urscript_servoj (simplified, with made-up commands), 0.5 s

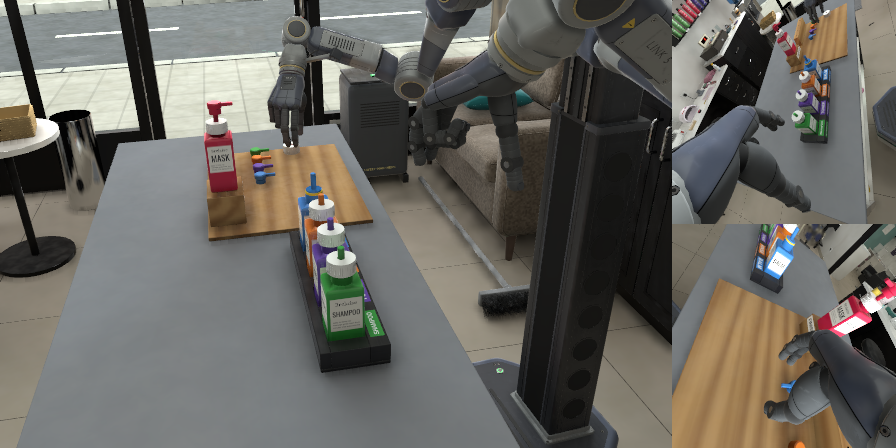R joints 77 41 -55 84 72 -99 -72, 417 -363 114, 0 1 -100, 44 90 0, 61, tips 15 9 124, 24 84 125, 7 85 125, -10 40 66, -22 39 59. L joints 85 82 -54 77 110 -108 -60, 381 447 351, 0 0 -100, -48 87 0, 96, tips 15 12 123, 23 -106 124, 6 -106 125, -10 -40 66, -21 -39 60. Torso joints 647. Base. Camera 683 1043 627, -22 -86 -46, -96 26 -3
right: servoj([1.3363, 0.7190, -0.9548, 1.4736, 1.2534, -1.7343, -1.2630])
right: rq_move(94)
right: set_thumb([0.015, 0.009, 0.124])
right: set_index([0.024, 0.084, 0.125])
right: set_middle([0.007, 0.085, 0.125])
right: set_ring([-0.010, 0.040, 0.066])
right: set_little([-0.022, 0.039, 0.059])
left: servoj([1.4804, 1.4326, -0.9500, 1.3509, 1.9204, -1.8794, -1.0394])
left: rq_move(0)
left: set_thumb([0.015, 0.012, 0.123])
left: set_index([0.023, -0.106, 0.124])
left: set_middle([0.006, -0.106, 0.125])
left: set_ring([-0.010, -0.040, 0.066])
left: set_little([-0.021, -0.039, 0.060])
set_torso([0.647])
set_base([0.000, 0.000, 0.0000])

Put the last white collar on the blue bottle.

right: servoj([1.4120, 0.8070, -0.9007, 1.1588, 1.2513, -1.6503, -1.4518])
right: set_index([0.024, 0.085, 0.125])
right: set_middle([0.007, 0.084, 0.125])
right: set_little([-0.021, 0.039, 0.059])
left: servoj([1.4800, 1.4320, -0.9510, 1.3505, 1.9194, -1.8786, -1.0401])
left: set_middle([0.005, -0.106, 0.125])
left: set_little([-0.021, -0.039, 0.061])
